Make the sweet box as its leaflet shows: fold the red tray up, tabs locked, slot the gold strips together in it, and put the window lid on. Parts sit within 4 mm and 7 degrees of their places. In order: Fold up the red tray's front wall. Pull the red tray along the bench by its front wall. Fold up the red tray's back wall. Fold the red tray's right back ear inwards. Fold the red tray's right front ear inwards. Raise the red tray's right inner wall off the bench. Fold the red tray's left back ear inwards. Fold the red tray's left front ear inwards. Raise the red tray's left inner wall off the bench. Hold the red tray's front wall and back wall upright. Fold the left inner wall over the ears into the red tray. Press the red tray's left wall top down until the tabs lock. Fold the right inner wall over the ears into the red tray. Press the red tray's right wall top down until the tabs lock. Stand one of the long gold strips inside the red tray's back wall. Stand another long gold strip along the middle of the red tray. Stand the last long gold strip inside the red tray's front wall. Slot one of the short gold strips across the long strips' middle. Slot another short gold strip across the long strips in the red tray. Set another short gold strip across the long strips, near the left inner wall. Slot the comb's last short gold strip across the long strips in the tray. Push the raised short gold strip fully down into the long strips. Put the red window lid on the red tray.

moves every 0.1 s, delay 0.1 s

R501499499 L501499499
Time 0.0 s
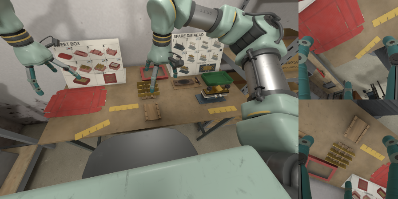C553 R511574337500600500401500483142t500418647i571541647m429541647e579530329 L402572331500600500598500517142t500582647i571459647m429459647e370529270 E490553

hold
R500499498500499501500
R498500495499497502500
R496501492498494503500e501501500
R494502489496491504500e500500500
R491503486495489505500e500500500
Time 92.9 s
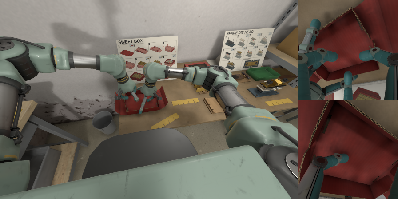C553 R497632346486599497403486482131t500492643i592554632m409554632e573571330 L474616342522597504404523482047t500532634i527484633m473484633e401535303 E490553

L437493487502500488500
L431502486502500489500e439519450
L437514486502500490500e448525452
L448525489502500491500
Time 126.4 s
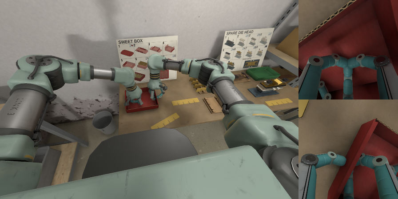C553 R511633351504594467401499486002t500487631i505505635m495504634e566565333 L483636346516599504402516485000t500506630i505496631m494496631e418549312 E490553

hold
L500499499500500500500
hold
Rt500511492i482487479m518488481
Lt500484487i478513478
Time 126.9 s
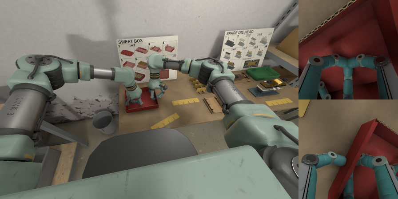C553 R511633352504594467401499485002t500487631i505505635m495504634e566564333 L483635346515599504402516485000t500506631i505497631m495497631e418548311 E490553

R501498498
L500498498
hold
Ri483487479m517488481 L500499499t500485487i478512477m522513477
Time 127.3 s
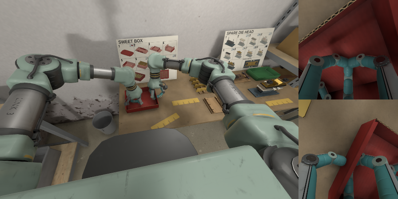C553 R511633351504594467401500485001t500487631i505505635m495504634e567564333 L483635346515599504402516485000t500506631i505497632m495497632e418548311 E490553

Rt500511493i484487479 Lm521513476
Ri484488481m516488482 Li479511477
Ri485488481 L500498498t500486486m520513476
Rm515488482 Li479510477
Ri486488481 Lt500487487m519513477
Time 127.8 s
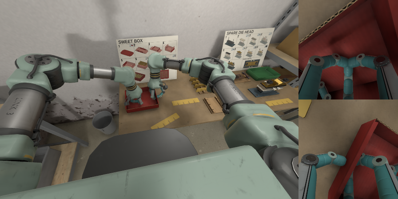C553 R511633351505594467401500485002t500487631i505505634m495504634e567564332 L483635346516599504402516485000t500507631i505497631m495497631e418548311 E490553

Rm514488482 Li480509478
Ri487488482 Lt500487487m518512477
R500500499t500509495i488490485m513489485 Lt500492490i485506483m514510482
R500503499t500508496i489491488m512490488 Lt500507498i501497495m497500495
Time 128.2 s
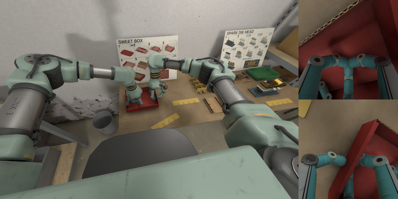C553 R511633351505594467401500486002t500487630i506505633m495504633e567564332 L483635345516599504402516485000t500507630i505498630m494498631e418548311 E490553

R500505499t500507496i490491489m511491489 Lt500523504i520486502m479490502
R500507499i490492490m511492490 Lt500527504i526483504m473486504
R500505498t500506497i490493491m511492491 L499499498t500524504i522487505m478488505
R502503499 L496499496499500500500t500519503i510494501m490493501
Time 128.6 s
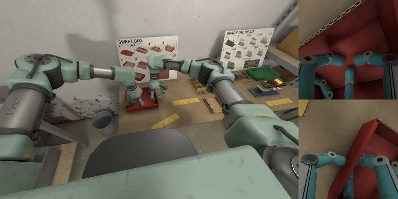C553 R510634351504594467401499486002t500487630i506505633m495505633e566565332 L484634345516599504402516485038t500526630i524485632m475488632e418548311 E490553

Ri490492492m510491491 L494487495t500515503i503499500m498497500
L495468495500501500500t500511504i500501500m501499500
Ri490491490 L502456490504506498500
R504500500499500499500i489492490m511490490 L515455481510515494500t500502501i499501500m501500500
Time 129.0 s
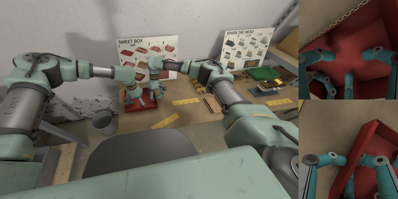C553 R511635351504594467401499486002t500487631i506505634m495505633e567566332 L483630344515599503402516485056t500540634i529483632m470484633e417542310 E490553

Rm511491491 L529469470516523491500t500495499m501500500
L538484463521530490500t500492498m501500500
L543497462524532490500t500493499i499501500m501500500
Ri489493491m510492491 L546504464525533491500m501500500
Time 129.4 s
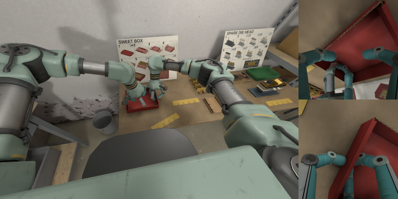C553 R511635352504594467401499486002t500486632i506504634m495504633e566566332 L492620336526595515404524514052t500535633i529483632m471484633e413541309 E490553

L544507477522527492500t500498500i499501500m502500500
L538509494515518495500
L527508506509509497500t500499499
L515506508
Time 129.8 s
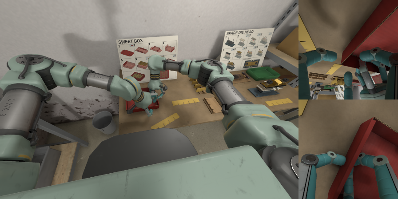C553 R511635352504594467401499486002t500486632i506504634m495504633e566566332 L506623330539588526414524545048t500533633i528484632m472484633e417550311 E490553

hold
hold
Rm510492492
hold
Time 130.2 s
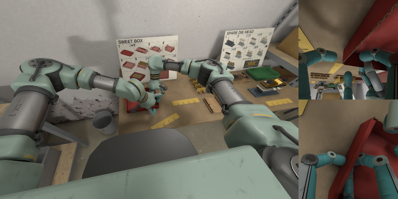C553 R511635352504594467401499486002t500486632i506504634m495504633e566566332 L508624332540587528415524548048t500532632i528484632m473484633e418551311 E490553

L500500500
L503504503499497500500
L506508505499495500500
L506510505
L503511502
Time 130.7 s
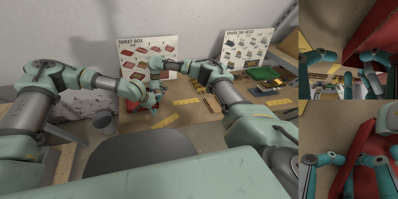C553 R511635352504594467401499486002t500486632i506504634m495504633e566566332 L510626333539587528414524544048t500532632i528484632m473484633e420553312 E490553

Rm509492492 L500510500
L499510499
L499509499
L498512499
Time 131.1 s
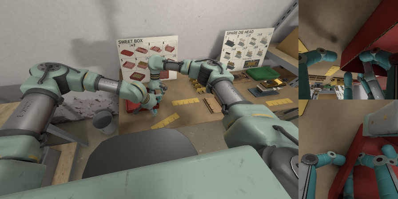C553 R511635352504594467401499486002t500486632i506504634m495504633e566566333 L510629334540587529414525544048t500532632i528484632m472483631e420555312 E490553

L498514498
L498515498m501502503
Lm502503504
Rt500507495 Lm503504505
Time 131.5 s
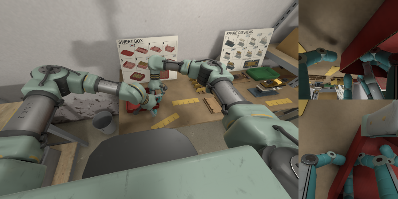C553 R511635352504594467401500486002t500486632i506504634m495504634e566566333 L510630334541586530414526544050t500532632i528484632m470481629e419558312 E490553

L499512499m504504506
Lm505505506
Lm505506507
Lm505506507
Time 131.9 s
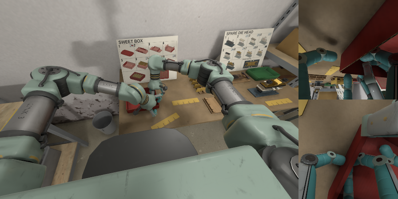C553 R511635352504594467401499485002t500486632i506504634m495503634e566566333 L510630335542586530414526544050t500532632i528484632m470482630e419558312 E490553

Lm505506507
Lm505506507
Lm505507507
Rt500506497i491495493m508494494 Lm505507507
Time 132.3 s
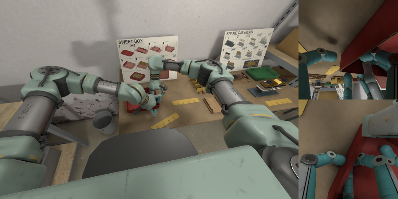C553 R511635352504594467401499485002t500486631i506504634m495504634e566566333 L510629335542585531414526544049t500532632i528484632m471482631e419558312 E490553

R500498502499498499500t500502499i497498498m503498498 Lm505507507
R501496506499495499500t500499500i501500500m499500500
Rt500498500i502501499m498501499 Lm505507506
R501496506t500497500i502501499m497502499
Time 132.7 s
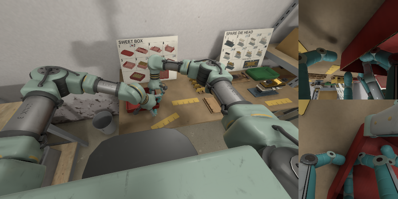C553 R512635353506594466402500482005t500484632i508505635m495505635e565566334 L510629335542585531414526545049t500532632i528484632m471483633e419558312 E490553

Rm496501499
R501497503500499500500t500499500
Rt500503500 Lm507509502
Rt500504500
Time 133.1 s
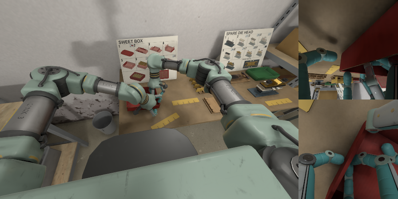C553 R512634354506594467402500481008t500483632i509505634m492506634e564565334 L510629335542585531415527545050t500532632i528484632m471481635e419558312 E490553

Lm507510501
R500500500t500503499 Lm507511500
Rt500497499i509505499m490504499 L497509499
Rt500495500i511506498m487505499 L497498498m508511499
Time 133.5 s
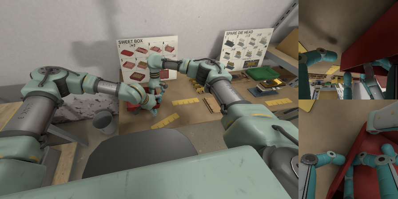C553 R512634354506594467402500480010t500485632i511507634m490507634e564565334 L510629335542585530414526545049t500532632i528484632m471483633e419558312 E490553

Ri510505498m488505499 L490484497497499504500m507510500
Ri503502500m497502500 L476470495
R500497499i499500500 L460458494496496503500m502502499
R500496498i498499500 L446456493492492505500m497494499
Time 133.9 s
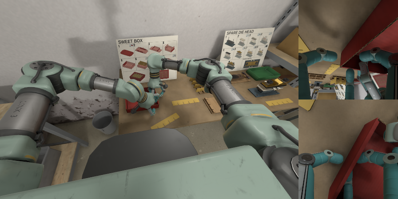C553 R511634353506594467402500480025t500480632i518511633m482511632e564565332 L504622333539588529413525543043t500532632i528484632m478492634e414549310 E490553

R499493497 L438462495487486507500m495493499
R500490498m501499500 L433471499482480510500
R500487499 L432476502480476512500
R501483499 L431479503479473515500m499499500
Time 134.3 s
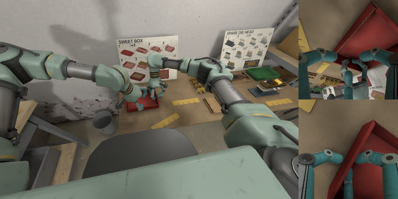C553 R512632353506594467402500480024t500480632i517510632m482510633e565564333 L486613332528593522406523525047t500532632i528484632m473485633e406537305 E490553

R501477499502500500500 L431480503480472516500
R501470498504500501500 L430480503481471517500m500499500
R504461495508500502500 L440483502485475515500
R511451491511500502500 L460488501490484511500
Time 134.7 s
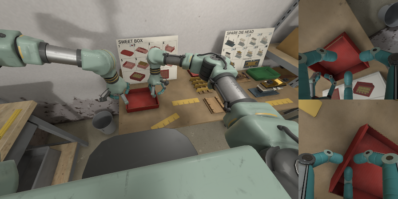C553 R512624353506595470402500480024t500480632i517510632m483510633e568558333 L460606333506600504401506488047t500532632i528484632m473484633e400521298 E490553

R521446486516500503500 L481494500495492506500
R533450480522500504500
R537460477524501505500
R529474481519500504500
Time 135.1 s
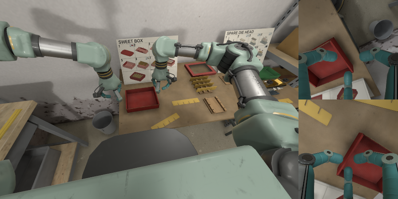C553 R519609350503599488402500480024t500480632i517510632m483510633e580549331 L455605333501600500402500481047t500532632i528484632m473484633e401519297 E490553

hold
hold
R500499499500500500500
hold
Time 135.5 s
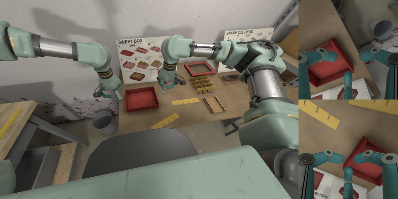C553 R524605347500600501402500481024t500480632i517510632m483510633e592545327 L455605334500600500402500481047t500532632i528484632m473484633e401519298 E490553

hold
B500496500
B499485500
B497470500
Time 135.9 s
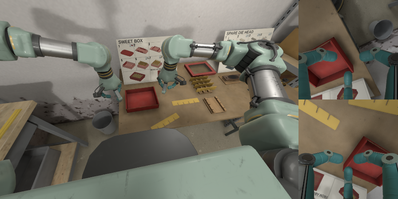C553 R525605347500600501402500481024t500480632i517510632m483510633e592545326 L456605334500600500402500481047t500532632i528484632m473484633e401519298 E490553

B496456499
B495446498
B494441498
B494441499
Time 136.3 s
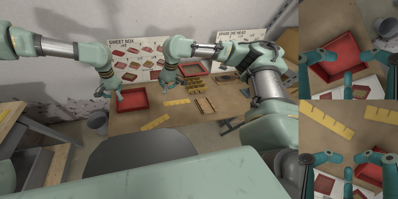C553 R525605347499600500402500481024t500480632i517510632m483510633e593545326 L456605333500600500402500481047t500532632i528484632m473484633e402518298 E490553

L497499498 B495446499
B496456499
B497469499
R495498499 B499484500
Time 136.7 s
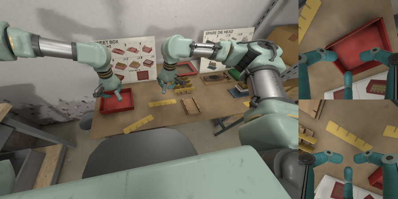C553 R523605347499600500402499481024t500480632i517510632m483510633e589545327 L454605333500600500402500481047t500532632i528484632m473484633e398519297 E490553

hold
hold
hold
hold
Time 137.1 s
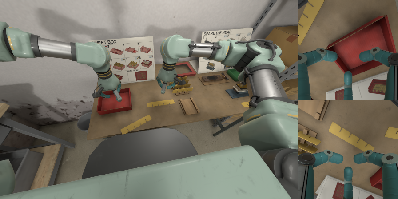C553 R524605347500600500402500481024t500480632i517510632m483510633e592545327 L455605333501600500402501480047t500532632i528484632m473484633e401519298 E490553

hold
hold
hold
hold
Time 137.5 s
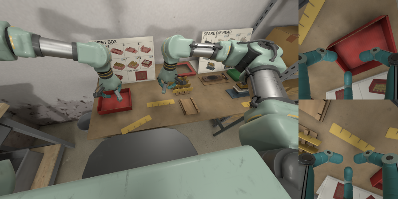C553 R524605347499600500402500481024t500480632i517510632m483510633e591545326 L455605333500600500402500481047t500532632i528484632m473484633e400518298 E490553

hold
Lt500501501i501499501m499500501
Lt500509508i508495508m491495508
Lt500521514i523486515m476486515
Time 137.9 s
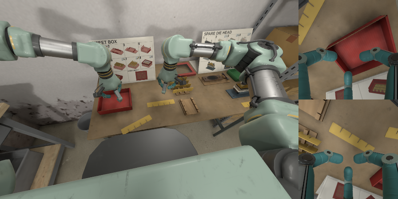C553 R524605347500600500402500481024t500480632i517510632m483510633e592545327 L455605333500600500402500481053t500535635i530483635m470483635e401518298 E490553

Lt500538513i536479513m464479513
Lt500538506i533481505m467481505
Li521488499m479488499
Lt500513498m491495498
